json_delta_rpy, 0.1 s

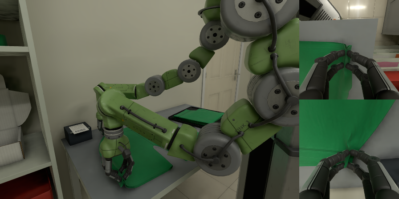R 636 -239 822, 0 -1 -100, 69 72 0, 0, tips 18 -5 146, 18 9 146, -18 -1 144, -18 -18 145. L 414 124 855, 0 0 -100, 69 72 0, 1, tips 18 0 145, 18 -16 146, -18 -19 146, -18 -3 144. Base. Camera 209 548 1232, 20 -95 -24, -98 -20 -2

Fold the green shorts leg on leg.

{"right": {"position": {"x": -1.4, "y": -0.2, "z": 0.7}}, "left": {"position": {"x": -3.2, "y": -4.7, "z": 8.5}}}
